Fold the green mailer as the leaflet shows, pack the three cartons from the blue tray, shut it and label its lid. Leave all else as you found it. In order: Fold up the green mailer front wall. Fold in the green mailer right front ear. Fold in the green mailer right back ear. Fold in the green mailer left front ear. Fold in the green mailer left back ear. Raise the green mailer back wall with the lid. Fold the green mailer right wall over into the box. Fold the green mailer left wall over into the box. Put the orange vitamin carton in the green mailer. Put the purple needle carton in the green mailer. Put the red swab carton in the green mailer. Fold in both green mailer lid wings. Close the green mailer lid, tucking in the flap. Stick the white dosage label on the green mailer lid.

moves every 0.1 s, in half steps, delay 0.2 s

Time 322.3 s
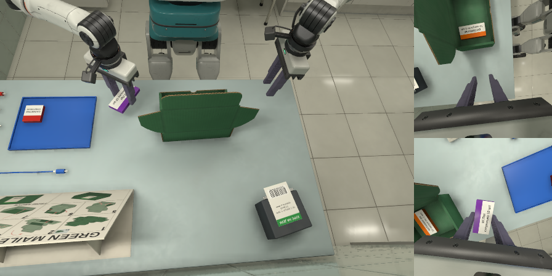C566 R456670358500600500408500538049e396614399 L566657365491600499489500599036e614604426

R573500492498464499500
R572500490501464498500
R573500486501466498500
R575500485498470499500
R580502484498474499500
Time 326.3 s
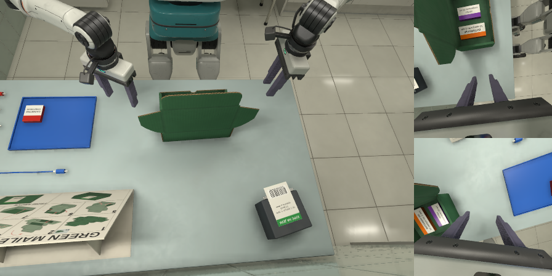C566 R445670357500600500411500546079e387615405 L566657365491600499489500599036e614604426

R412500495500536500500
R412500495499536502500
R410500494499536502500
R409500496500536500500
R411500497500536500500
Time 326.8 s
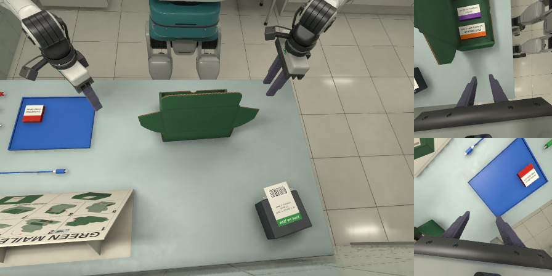C566 R420670355500600500433500574079e376617416 L566657365491600499489500599036e614604426

R412500495499536502500
R412500495501536502500e484498525
R410500494502536501500e487496521
R410500494500536500500
R411504497499536502500
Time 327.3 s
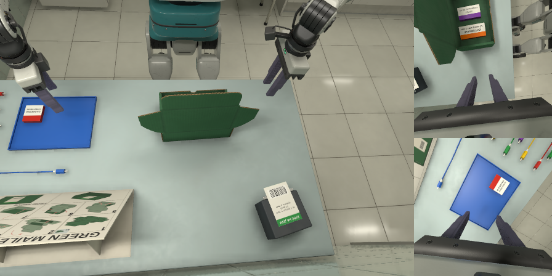C566 R395670354500600500463500593079e370618424 L566657365491600499489500599036e614604426

R416512496499534502500
R435542495499526502500
R455566497499516502500
R478548498
hold
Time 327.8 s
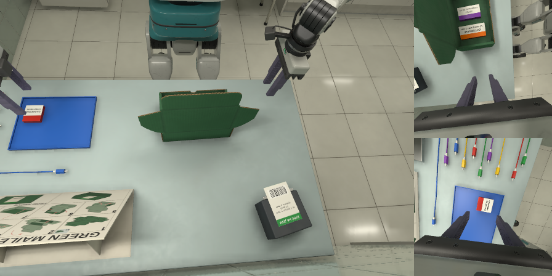C566 R373676353500600500492500600079e368621427 L566657365491600499489500599036e614604426

R500500500
hold
R500506500500502500497
R497538503500500500496
R494568507
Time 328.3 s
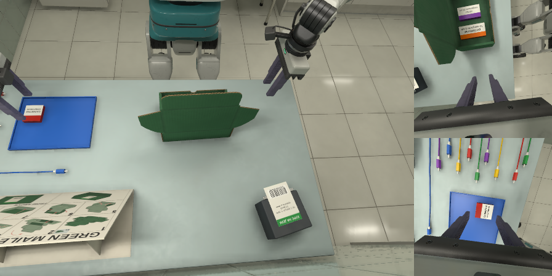C566 R372680353500600500493500600079e368622427 L566657365491600499489500599036e614604426

R495566503
R500548500
R502524501
hold
hold
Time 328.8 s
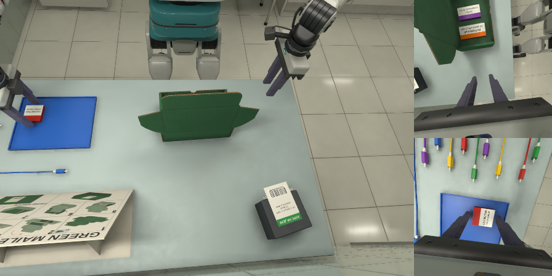C566 R371694353500600500493500600075e367626428 L566657365491600499489500599036e614604426

R500500500500500500497
hold
R500500500500500500497
hold
R500500500500500500497
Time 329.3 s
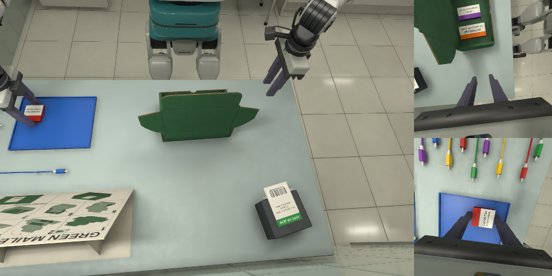C566 R371695354500600500493500600069e367626428 L566657365491600499489500599036e614604426

hold
R500500500500500500497
hold
R500500500500500500497
hold
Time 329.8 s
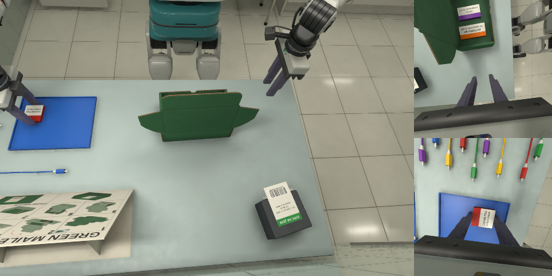C566 R371695354500600500493500600063e367626428 L566657365491600499489500599036e614604426

R500492500
R500454500
R500416500500498500497
R508400500500492500500
R521406500500484500500e508470488
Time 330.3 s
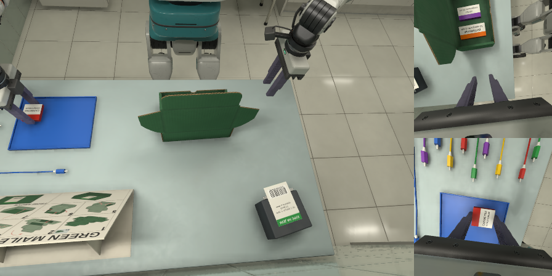C566 R371688353500600500493500600061e367624428 L566657365491600499489500599036e614604426

R554436501500474500500e508476488
R584468504500468500500e508486488
R599488504500466500500e508492486
R601498505502464501500
R601500505502464499500
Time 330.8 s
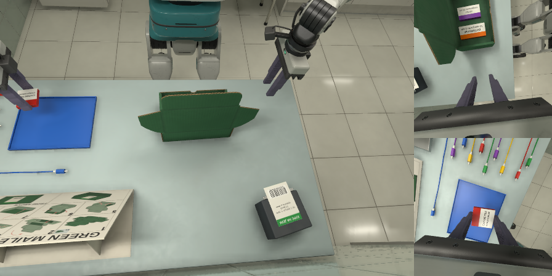C566 R385670354500600499471500596061e369619425 L566657365491600499489500599036e614604426

R603502505501464498500
R603500505500464500500
R603500505501466498500
R601500503501466498500e532486463
R601500505501464498500e537486461
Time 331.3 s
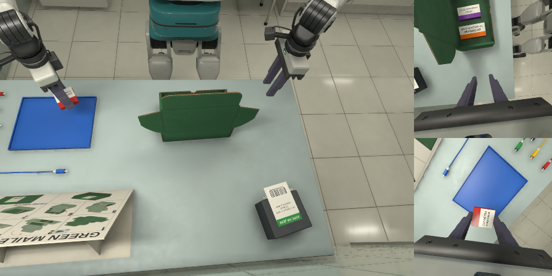C566 R413670355499600500440500580061e375618416 L566657365491600499489500599036e614603426

R603498505501464498500 Le498494501
R603500505500466500500
R601500505500466500500
R601500503501464498500
R601500503501464498500
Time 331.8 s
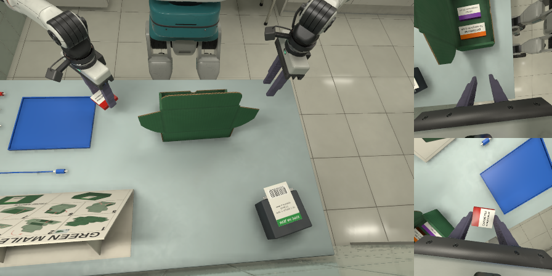C566 R442670357499600500417499556061e388615404 L566657365491600499490500599036e614603426

R601500503499466498500
R602500501498466499500
R601500496500464500500
R602500495501464498500e582492470
R600500494501464498500e585492475
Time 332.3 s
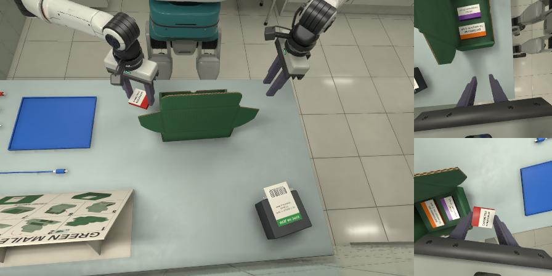C566 R470670357499600500403499524061e408614393 L566657365491600499489500599036e614603426

R600500492498466499500e592494479
R602502493498468499500
R602500493498476499500
R600500492499488498500
R597510491499496498500
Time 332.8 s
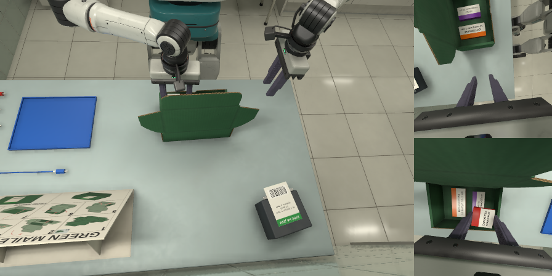C566 R499670356499600500400499492061e435612388 L566657365491600499489500599036e614603426

R586520492
R551516496
R515506498
hold
hold
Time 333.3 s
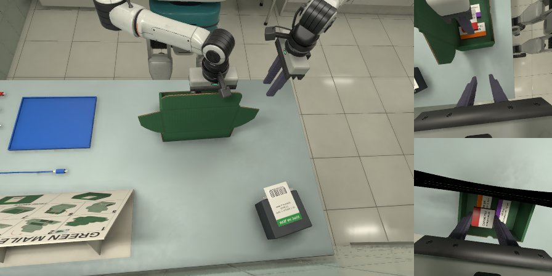C566 R519673354500600500401500488061e454614389 L566657365491600499489500599036e614603426

R499532498
R499562498
R498572499
R498566499
R500548500
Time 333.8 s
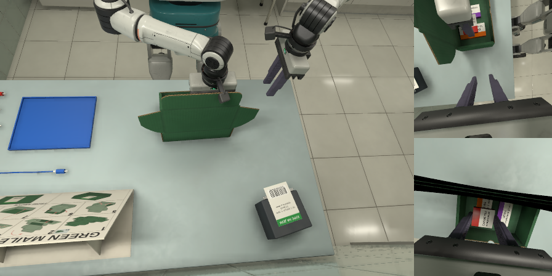C566 R519682354500600500401500488061e452619388 L566657365491600499489500599036e614603427

R500528500500500500514
R500512500
hold
R500500500
R500496500
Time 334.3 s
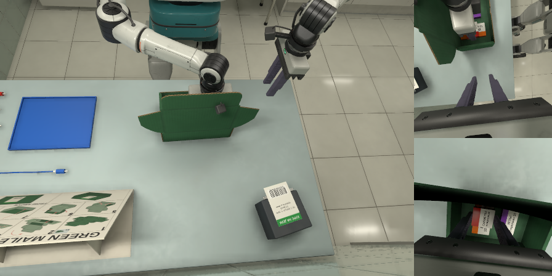C566 R519691354500600500401500488075e452623388 L566657365491600499489500599036e614603427

R500470500
R500442500
R500422500500504500500
R500414500500510500500
R496420501500522500500
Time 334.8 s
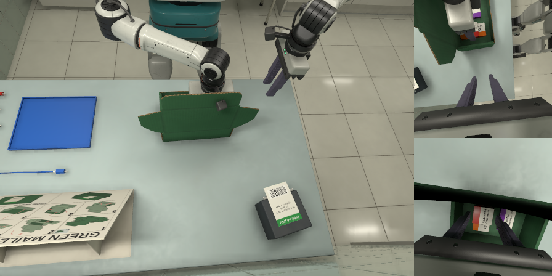C566 R519682354500600500401500489075e452618388 L566657365491600499489500599036e614603427

R487430502500532500500
R472440502500534500500
R462448503502534501497 L498498501
R451458502502536501496 L487484502501500498500
R445466503500536500500 L476468503
